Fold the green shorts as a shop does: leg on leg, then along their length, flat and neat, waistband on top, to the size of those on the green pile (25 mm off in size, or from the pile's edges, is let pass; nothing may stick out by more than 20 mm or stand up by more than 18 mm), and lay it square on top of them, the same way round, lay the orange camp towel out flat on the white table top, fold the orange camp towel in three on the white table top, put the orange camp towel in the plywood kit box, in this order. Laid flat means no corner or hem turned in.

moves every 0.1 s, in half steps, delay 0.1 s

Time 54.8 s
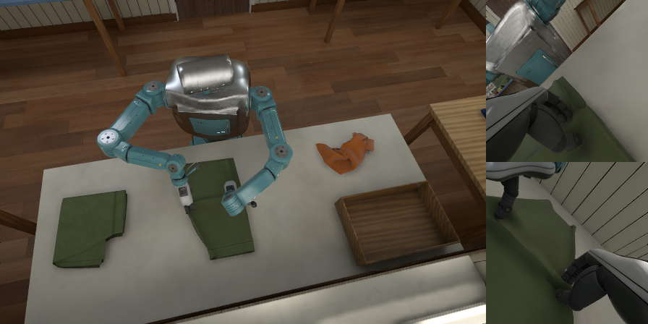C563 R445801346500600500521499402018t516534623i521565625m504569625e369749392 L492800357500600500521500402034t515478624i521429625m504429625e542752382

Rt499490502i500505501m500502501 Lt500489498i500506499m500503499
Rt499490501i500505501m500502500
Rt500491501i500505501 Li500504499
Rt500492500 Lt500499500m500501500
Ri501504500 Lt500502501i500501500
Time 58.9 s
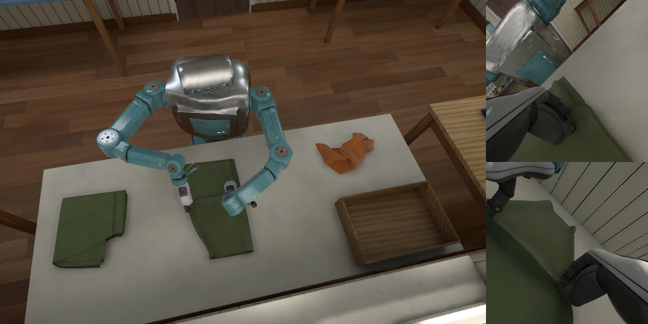C563 R445800346500600500521500402001t515541622i522557625m504558624e369748392 L492800356500600500521500402002t517458621i522441625m505441624e542752382

R500472502m501491497 L500472500t502478490
R500472500 L500472500
R500472498 L500474500i500519492
R500472500t503526488i497481492m500490496 L500474500
R500472500 L500472500t502477489m500509497
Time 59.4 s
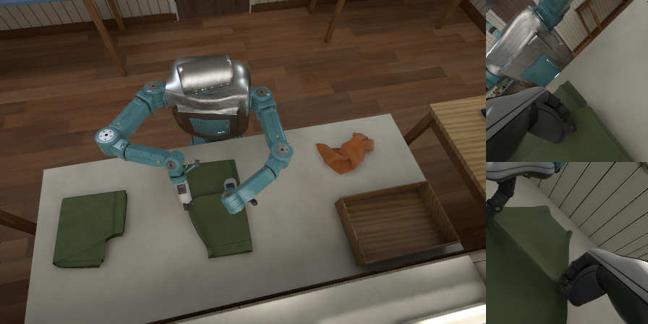C563 R445793346500600500521500402001t516541623i523556625m504558625e369745392 L493793356500600500521500402002t517458622i522441625m505441624e542749382

R500472500i497480491 L500472500e496480500
R500474500t504527487 L500472500m500509496e496476500
R500474500m501490495 L500474500i496519492m500509496e496476500
R500478500 L500480500t501476488e498480502
R500486500t503527487i492485493m501490496 L500486500e498482502
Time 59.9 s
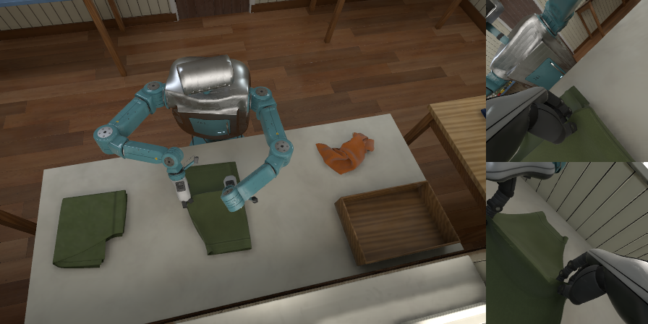C563 R445786346500600500521500402000t516542623i528552624m503556625e369742393 L492786356500600500521500402001t517458622i522442625m505442625e541744382

R500494500 Lm500509496
hold
Ri491485493m501490495
Rt503528486
hold
Ri492483492
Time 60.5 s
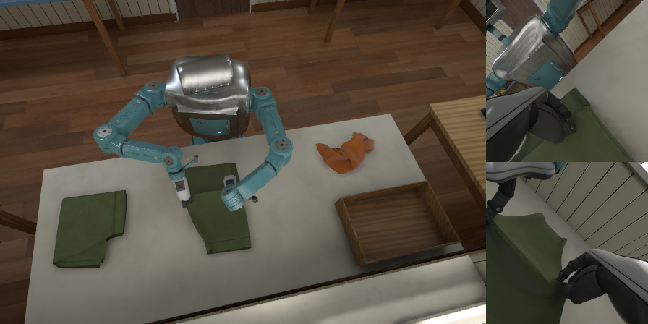C563 R445784346500600500521500402000t515543623i527553625m503556625e370741393 L492784356500600500521500402001t516458622i521442625m504443625e541741382

L500498500
R500490500e502506500 L500490500e498514500
R500474502498500500500e506512502 L500474502498500500500e492512504
R500458504e510508507 L502458502t503475488e487480511
R500446504e514500509 L500446504e483446517
R500444502e516494509 L500444502i499520491e481436517
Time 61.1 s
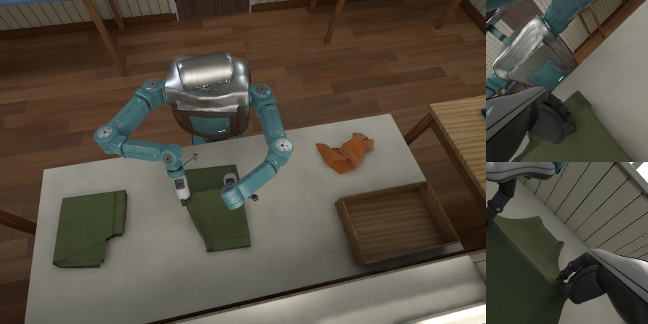C563 R445779347500600499521499402000t515542623i527552625m503556625e370742393 L493779357500600499521499402001t516458622i521442625m504443625e540741383

R500452500e515490511 L500452500m501510496e483440517
R500454500e515486511 L500454500e481440517
R500458500e513482513 L500458500e481444517
R500460498e515484513 L500458500m500510495e477442517
R498460498e517488513 L500460498e475442517
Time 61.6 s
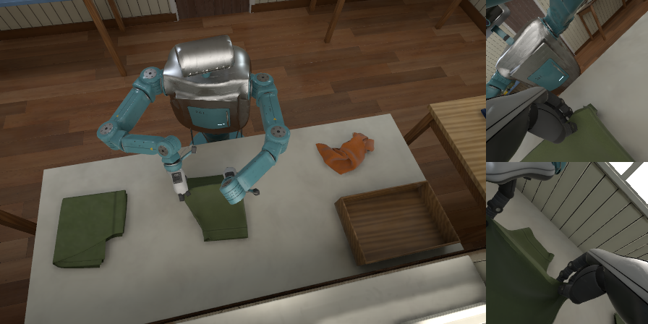C563 R445766347500600499521499402000t515542623i527552625m503556625e374739396 L492766357500600499521499402001t518459623i524442625m505443625e535725388

R498468498e519492513 L500466498e473446515
R500484498e517504511 L500482498e477462511
R500498498e514514505 L500496498500500498500
Re508512500
hold
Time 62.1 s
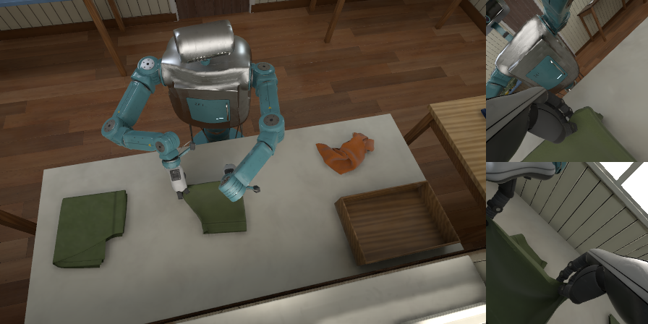C563 R445759347500600499521499402000t515542623i527552625m503556625e378739400 L492759357500600499521499402001t518459623i524442625m505443625e529714391

R500494502500500500500
R500496502
hold
hold
hold
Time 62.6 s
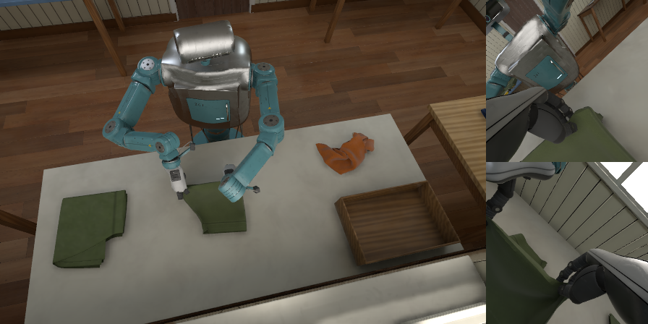C563 R445759346500600500521500402000t515542623i527552625m503556625e379739400 L492760356500600499521499402001t518459623i524442625m505443625e529714391

hold
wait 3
R500494500498500502500 L500494500
R500490500496500502500 L500490500
R500484502494500500500 L500484502498500500500
R498482502494500500500 L500480502496500500500
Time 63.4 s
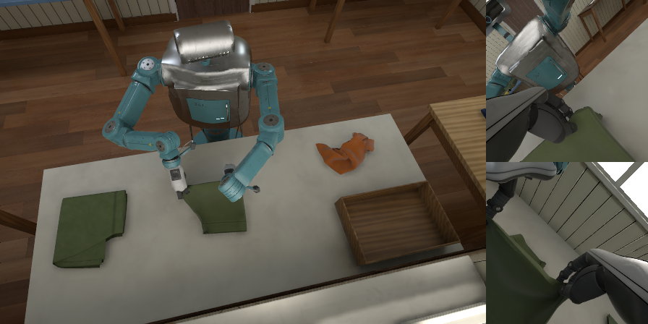C563 R445758346500600498521498402000t515542623i527552625m503556625e379738399 L492758356500600499521499402001t518459623i524442625m505443625e529714391

R498478502492502502500 L500478500496500500500
R500476502492502502500 L502476500496500500500
R502474500492500502500 L502474502496500498500
R504472500490498501500 L504472504494498498500
R506470498490494501500 L504470506494494498500
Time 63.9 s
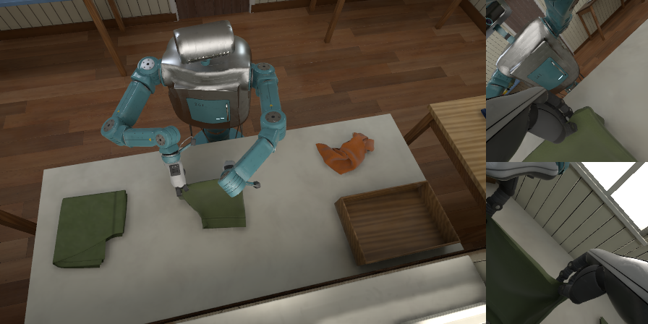C563 R446752346499600491520491403000t515542623i527552625m503556625e378736399 L493752357501600495521495402001t518459623i524443625m505443625e530710392

R508470496488492499500 L506470508494492500500e522476507
R510472495488492499500 L507470510494490500500t501474487e528476510
R512472497488490501500 L509470513494488498500e528476510
R514472495488488501500 L509472515496488498500e529478514
R514472493488488499500 L509474515496486498500
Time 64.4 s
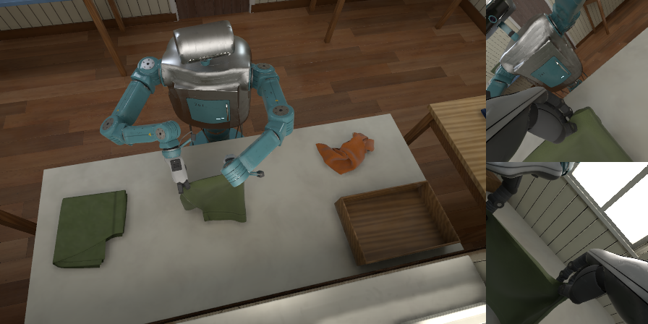C563 R448745345499598480528481406000t515542623i527552625m503556625e379734399 L494745359503599490529489405001t517459623i524443625m505443625e536705394

R516476493488486499500 L509474515494484498500
R518476493486484499500 L509476517494484498500
R520480493486484499500 L511480519494484498500
R521484491488484497500 L511482519494482498500
R523490491488482497500 L509486519496482498500
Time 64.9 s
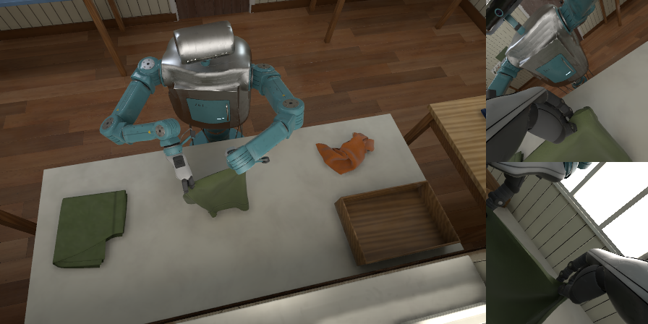C563 R453739342503595469540470413000t515542623i527552625m503556625e379733398 L497739363507599485542484411001t517459623i524443625m505443625e544700397

R525494491488480497500 L509490519496480498500
R525496491488480497500 L509494521496480496500i495519492
R527498491488480497500 L511498521496480496500
R529500490490480495500 L509500519496478498500e531488520
R529502490492480496500 L507500518496478498500i501520491
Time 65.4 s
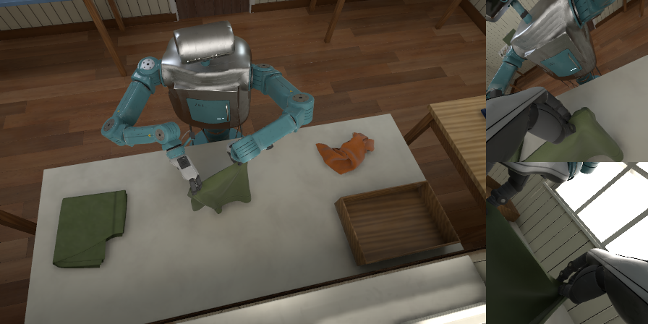C563 R460737340512591461553461425000t515542623i527552625m503556625e380735398 L500737368513598483557479421001t513459623i518443625m504443625e553698401

R531500492492478496500 L507498518496478498500
R531500492492478496500 L507498518498478498500
R531500492492478496500 L507500518498478498500
R532500492494478498500 L507500518498478498500
R532500492496478498500 L507498516500478498500
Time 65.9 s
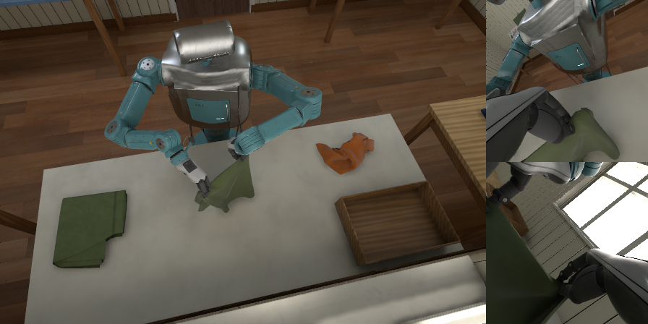C563 R469737337523588458565454439000t515542623i527552625m503556625e382737398 L502737373519597484572475435001t512459623i517443625m504443625e560695406

R534500492498476498500 L505498516500478498500
R534500492498476498500 L505500514500476500500
R534498494498478500500 L505500514500476500500e519494517
R534498494500478500500 L505498514500478500500e517492517
R534500494500478500500 L503498514500480500500e515492517
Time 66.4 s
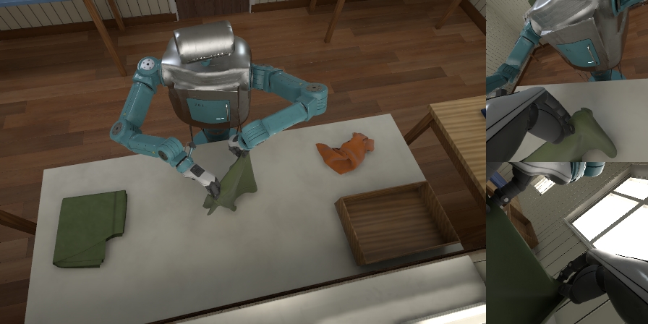C563 R479737335532587463576453455000t515543623i527552625m503556625e387737397 L503737377523597488583474451001t512459623i517443625m504443625e565695410

R534498496500480500500 L503498512500480500500
R532500496500480500500 L503500510500480500500
R532498496500480500500 L501498510500480500500
R532500498500480500500 L501500510500480500500
R530500498500482500500 L502500508500480502500
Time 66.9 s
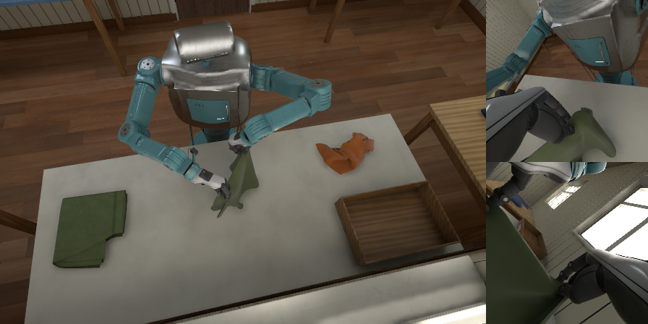C563 R488737334538587470583453470000t515543623i527552625m503556625e396735395 L504737380525597492591474467001t512459623i517443625m504443625e569693414

R528500498500482498500 L504498506500482502500
R528500498500484500500 L502498506500484500500
R526500499498484500500e534484500 L502498506500484500500
R524498499498486500500e530482500 L502500506502486500500
R522500499500486500500e530482502 L502500506500486500500
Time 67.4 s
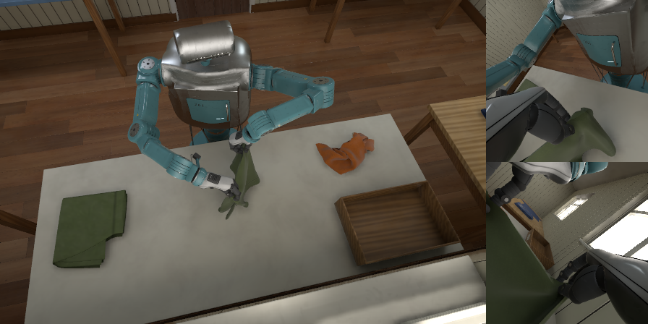C563 R495737334543587476587453483000t515543623i527552625m503556625e406733394 L505737381525597496595475482001t511459623i517444625m504443625e571693417

R522502499500488500500e530484502 L502500504500488500500
R518498501500490500500e526482501 L502498502500490500500
R516498503500490500500e524484503 L500498504500490500500
R514498501500492500500e522486503 L500500502500492500500
Re512492501
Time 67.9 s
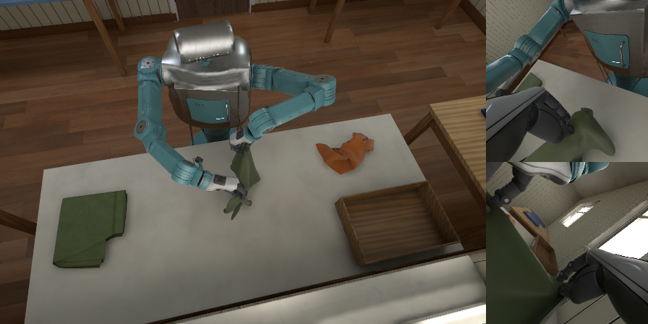C563 R500737334545587481588453492000t515543623i527552625m503556625e414728395 L505737382525597499596475492001t511459623i517444624m504443625e573693418

hold
L498498502
hold
R500500500
hold
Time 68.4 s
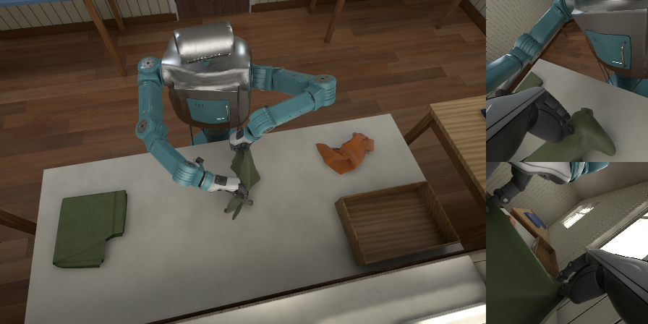C563 R501737334545587481588453493000t515543623i527552625m503556625e415727395 L505737383525597499596475493001t511459623i517444624m504443625e573693419

hold
hold
hold
hold
hold
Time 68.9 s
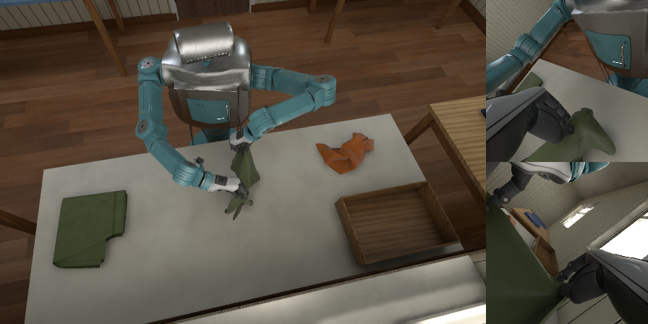C563 R501738334545587481588453493000t515543623i527552625m503556625e415727395 L505737383525597499596475493001t511459623i517444624m504443625e573693419

hold
hold
hold
hold
hold
R500504500 L500504500
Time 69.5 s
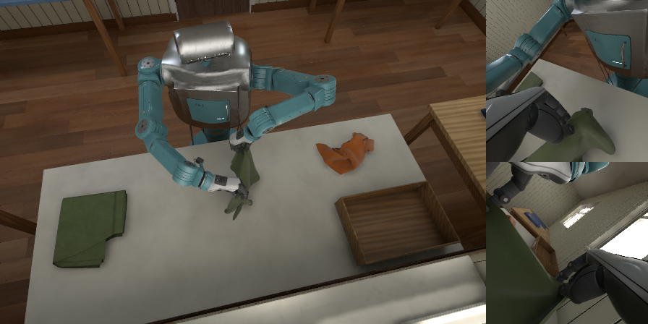C563 R501738334545587481588453493000t515543623i527552625m503556625e415727395 L505737383525597499596475493001t511459623i517444624m504443625e573693419

R500510500e494502502 L500510500
R498520500e488502499 L500520502
R496528500e484506499 L498528502
R494536502e482512497 L494536500
R492542502e478516499 L492540502
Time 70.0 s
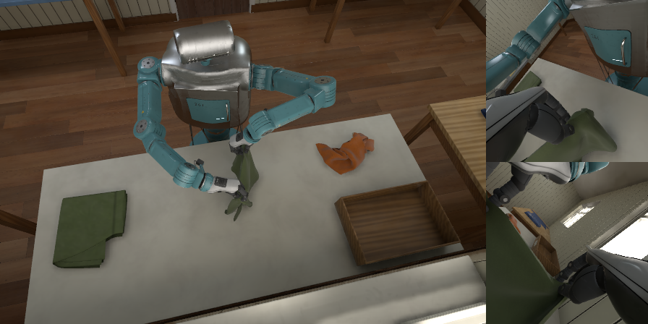C563 R501742334545587481588453493000t515543623i527552625m503556625e413728395 L504742383525597499596475493001t511459623i517444624m504442625e574694418

R490542501e480520499 L488540501
R486540501e480524499 L486538503
R484536501e480524501 L484536503
R480532501500498498500 L482532503500500498500
R474526503 L474526503500500496500e477492483
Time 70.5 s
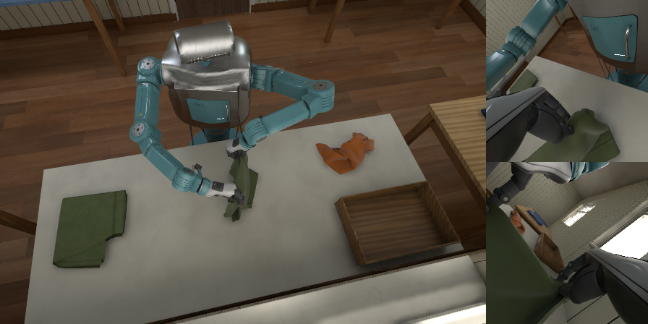C563 R497753335545587481588453493000t515543623i527552625m503556625e408734394 L501752383526597499596474493001t511459623i517444624m504442625e573697415

R466524502500500498500 L466524502500500496500e469486480
R458520502498500496500 L458520502500500496500e465490476
R454520501 L456518504500500496500e461494474
R456516502500500498500 L456516504498500496500e459492476
R458514504500500498500 L456516504e461494478
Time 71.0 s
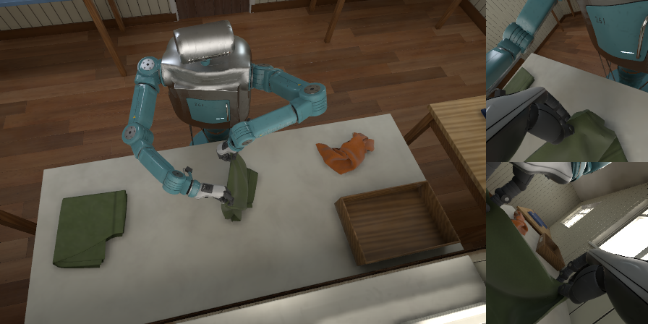C563 R487759335547586481587451493000t515543623i527552625m503556625e398740396 L491758384530595500595470492001t511459623i517444624m504442625e564695410

R456514504 L458514504e463496480
R456514502 L458512504500500500500e463494482
R458510502 L458510504
R460508504 L460510504
R466508502 L466508502
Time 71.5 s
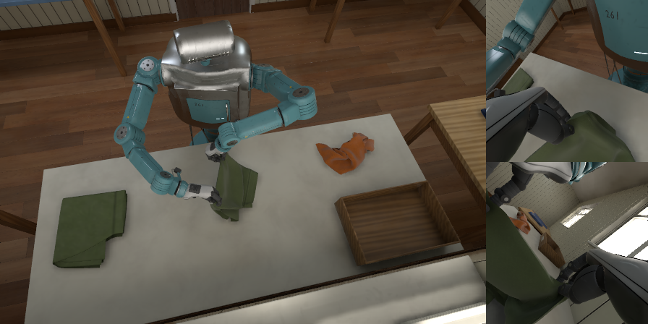C563 R476762336548586481586450493000t515543623i527552625m503556625e388744398 L480762384531595499595469493001t511459623i517444624m504442625e554693404

R472506500 L472504502
R480504501 L480502503
R486502501 L486502501
hold
hold
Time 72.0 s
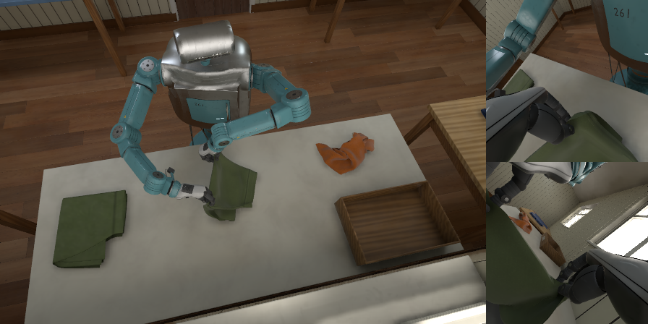C563 R470763337548586481586450493000t515543623i527552625m503556625e383746400 L474763385531595499595469493001t511459623i517444624m504442625e548693402

hold
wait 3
L502498502
hold
hold
hold
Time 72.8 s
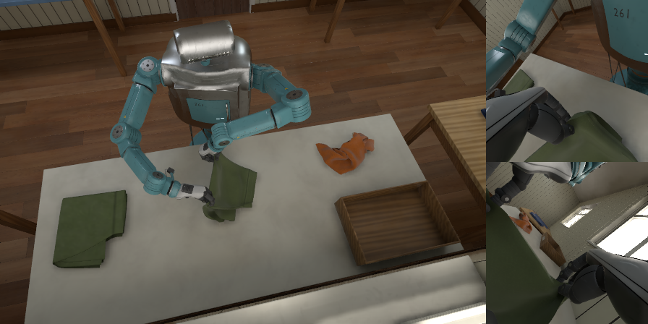C563 R470763337548586481586450493000t515543623i527552625m503556625e383746400 L474763385531595499595469493001t511459623i517444624m504442625e549693402

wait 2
B501496502
B504488505
B507478508
B509468511
L496500500 B512459515
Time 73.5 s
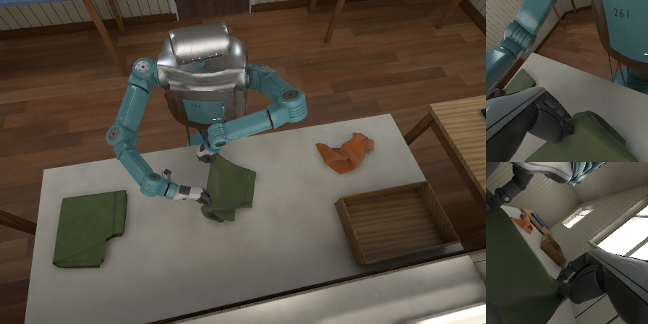C563 R467763335548586482587450495000t515543623i527552625m503556625e379746397 L470763383530595499595470494001t511459623i517444624m504442625e545693402

B515452518
B516446520
B518442522
B519439523
B519437523
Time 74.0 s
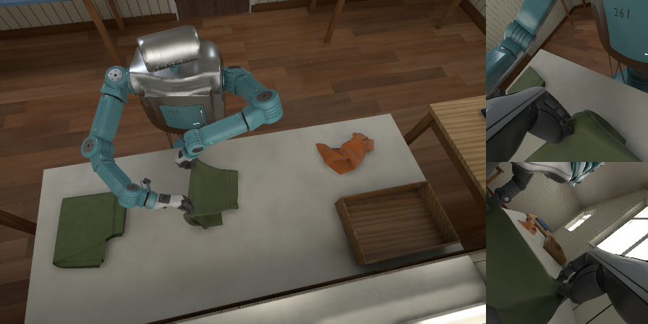C563 R449763327550586486587450502000t515543623i527552625m503556625e359746384 L448763376530595502595470502001t511459623i517444624m504442625e523693400

B519437523
R498498500 B520438523
B519441523
B517445521
B515450519
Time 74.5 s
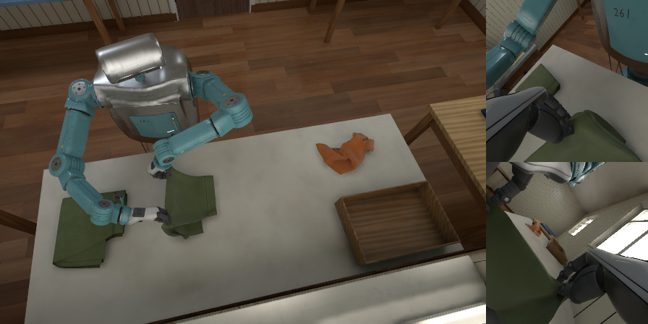C563 R429763316551586490586450509000t515543623i527552625m503556625e334746364 L424763364530595504595469510001t511459622i517444624m504442625e497693395

B513457516
B511465513
B508474510
B505483506
B502492503
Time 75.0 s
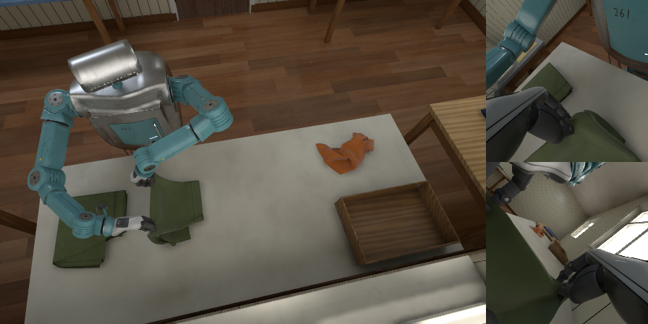C563 R418763309551586493585450514000t515543623i527552625m503556625e319746350 L411763357530595506594469515001t511459622i517444624m504442625e480693391

hold
hold
hold
hold
hold
